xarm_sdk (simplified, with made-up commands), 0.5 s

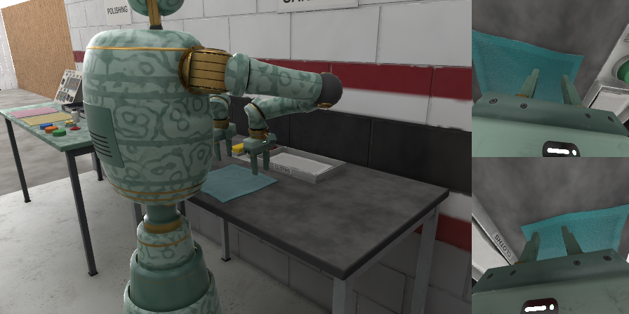R 342 -117 72, 5 0 -100, -100 3 -5, 44. L 351 94 72, 5 0 -100, 100 -3 5, 44. Base. Camera -536 -982 546, 62 71 -33, 74 -67 -4
right.set_servo_cartesian([341.5, -116.6, 71.7, -177.4, 0.1, -91.8])
right.set_gripper_position(339)
left.set_servo_cartesian([351.0, 93.8, 72.1, 176.9, 0.1, 88.3])
left.set_gripper_position(340)
base.move(0.0, 0.0, 0.0)

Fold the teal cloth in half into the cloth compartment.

right.set_servo_cartesian([298.3, -99.5, 69.8, -179.6, 0.2, -92.2])
left.set_servo_cartesian([309.2, 110.4, 69.6, 179.5, 0.0, 87.9])
base.move(-0.1, 0.1, 0.0)
